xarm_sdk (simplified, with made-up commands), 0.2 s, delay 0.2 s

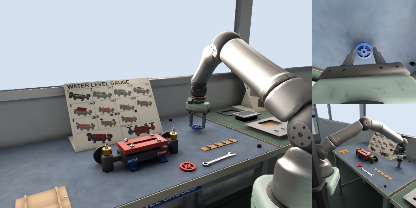R 247 -628 883, 0 0 -100, 93 -38 0, 54. Camera 321 472 1262, 12 -96 -24, -99 -12 0
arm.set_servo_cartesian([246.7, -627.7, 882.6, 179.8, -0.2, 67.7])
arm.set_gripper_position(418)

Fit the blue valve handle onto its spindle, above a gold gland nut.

arm.set_servo_cartesian([302.8, -558.2, 926.2, 179.9, 0.0, 63.8])
arm.set_gripper_position(354)
